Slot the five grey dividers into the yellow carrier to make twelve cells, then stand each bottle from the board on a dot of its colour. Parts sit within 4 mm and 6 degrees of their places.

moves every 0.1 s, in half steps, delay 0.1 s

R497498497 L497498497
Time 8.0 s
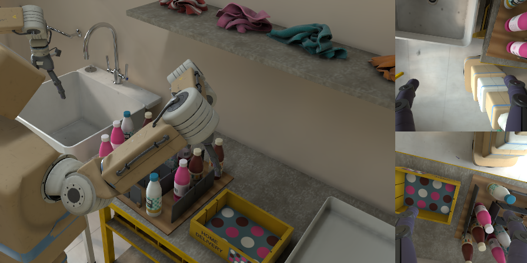C535 R513684466500600500411500545126t500426646i500574647e505607412 L373684562500600500589500455127t500575646i500426647e334609521

R497492497 L497494497
R499482499e492476506 L497484497e507490501
R497468500e486456506 L497470497e506474503
R496456499e486446506 L497456497e506462500
R496448496e486446506 L497448497e510458499
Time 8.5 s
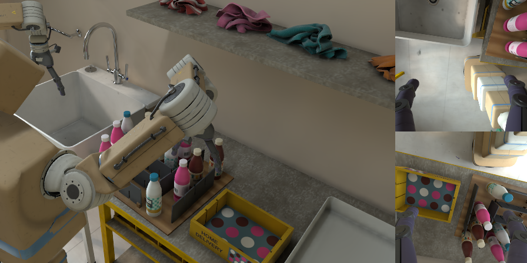C535 R513679467500600500411500545126t500426646i500574647e503602412 L374679562500600500589500455127t500575646i500426647e334606521

R497446497e486446506 L497446497e511458497
R499452499e490452507 L496454499e508462500
R497458500e493456507 L497460500e507464501
R497460500e494456506 L499462499e507464501
R497456497e494454506 L497456497e507462501
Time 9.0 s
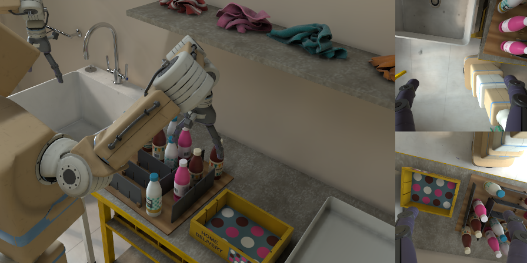C535 R513666467500600500411500545126t500426646i500574647e500587412 L373667562500600500589500455127t500575646i500426647e335594521

R497452497e494454506 L497454497e506460500
R497454497e496454507 L497456497e507460501
R497456497e494454509 L497456497e507462501
R497456497e493454507 L497458497e506464503
R497462500e497458509 L497464497e504466504
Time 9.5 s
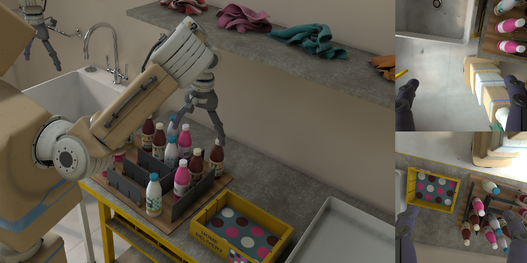C535 R513653466500600500411500545126t500426646i500574647e498572412 L374654562500600500589500455127t500575646i500426647e335580521

R497474500e500466508 L497476497e501472507
Re500484508 L497490497
hold
hold
hold
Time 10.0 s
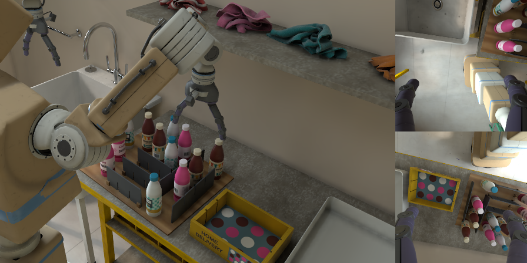C535 R513651467500600500411500545126t500426646i500574647e498567412 L374651562500600500589500455127t500575646i500426647e334576521

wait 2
R499498496
R503500489500504500500
R507504482500508503500e503502491
R511508472501510504500e503502486
R514512463501512504500e506502480
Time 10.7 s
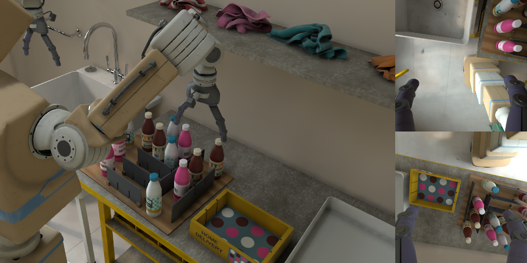C535 R514651465499600500412499547126t500426646i500574647e499567410 L374651562500600500589500455127t500575646i500426647e334576521

R515516456501514507500e508506474
R515522450501518510500e511508469
R509528445502520513500e512510465
R504534439502524516500e514514457
R497540435502526518500e514520452
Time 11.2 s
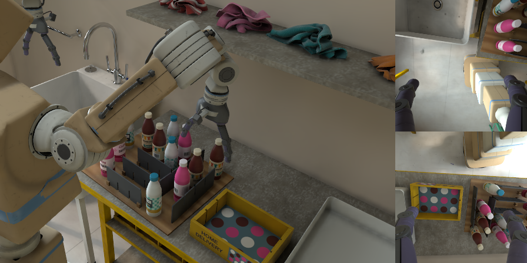C535 R518658453491600502420491560126t500426646i500574647e501569400 L374651562500600500589500455127t500575646i500426647e334576521

R484546434503526523500e512522450
R470550437504526527500e514528449
R456554442506526531500e515534448
R442558448507528535500e518544445
R442558465507534535500e524564436
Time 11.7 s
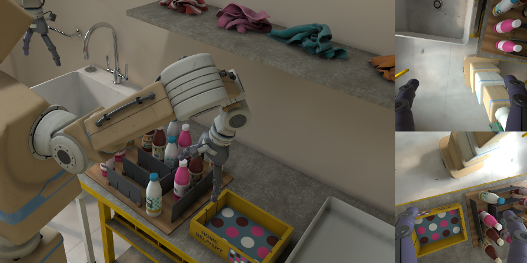C535 R512672436468594511443471577126t500426646i500574647e505576384 L374651561500600500589500455127t500575646i500426647e335576521

R453560490509544534500e529594433
R465562519509542531500e534614443
R469562537510530527500e534622466
R466560551511516523500e532624493
R457558564510504518500e533620518
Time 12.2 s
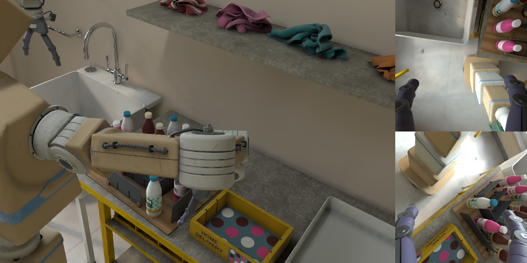C535 R500689437449579534483452586126t500426646i500574647e512602369 L374651561500600500589500455127t500575646i500426647e335576521

R445550573507494516500e531606545
R437544575504488510500e527592566 Le506502500
R433538577503482506500e523578582
R436526577501474499500e521554602
R443520570497470492500e515530613
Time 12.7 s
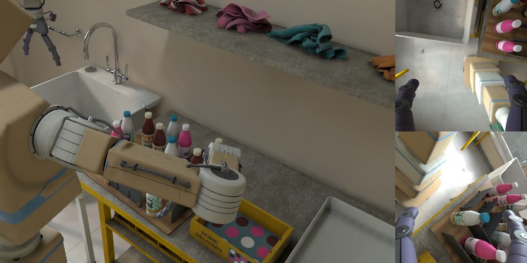C535 R486703457436569535485444582126t500426646i500574647e520630382 L374651562500600500589500455127t500575646i500426647e335576521

R451514567496468484500e509508622
R465508558496468476500e501492619
R481502548496468470500e494476615
R496496544497470466500e488458606
R512492540497474463500e482448598
